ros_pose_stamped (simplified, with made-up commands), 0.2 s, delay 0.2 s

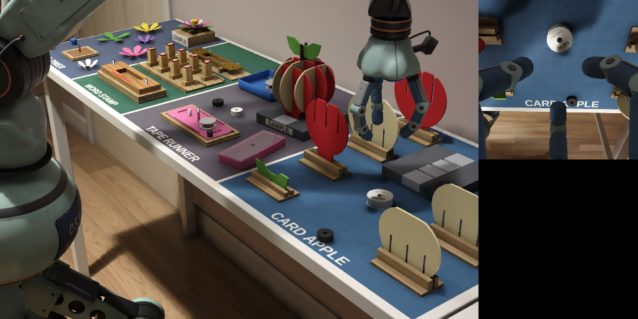R 586 -85 141, -1 0 -100, 13 -99 0, 52, tips 0 -34 146, 29 17 146, -30 17 147. Base. Camera 418 -1131 613, -5 89 -45, 100 4 -4
pose: {position: {x: 0.5860, y: -0.0853, z: 0.1412}, orientation: {x: -0.998, y: -0.063, z: 0.006, w: 0.002}}
gripper: {position: 0.0519}
thumb: {thumb_x: 0.0000, thumb_y: -0.0343, thumb_z: 0.1464}
index: {index_x: 0.0292, index_y: 0.0165, index_z: 0.1464}
middle: {middle_x: -0.0295, middle_y: 0.0170, middle_z: 0.1469}
base: {forward: 0.0000, left: 0.0000, turn_left: 0.000}

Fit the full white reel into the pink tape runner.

pose: {position: {x: 0.5860, y: -0.0866, z: 0.0726}, orientation: {x: -0.998, y: -0.063, z: 0.004, w: 0.000}}
thumb: {thumb_x: 0.0000, thumb_y: -0.0347, thumb_z: 0.1461}
index: {index_x: 0.0295, index_y: 0.0166, index_z: 0.1464}
middle: {middle_x: -0.0298, middle_y: 0.0171, middle_z: 0.1470}
base: {forward: 0.0000, left: 0.0001, turn_left: 0.000}
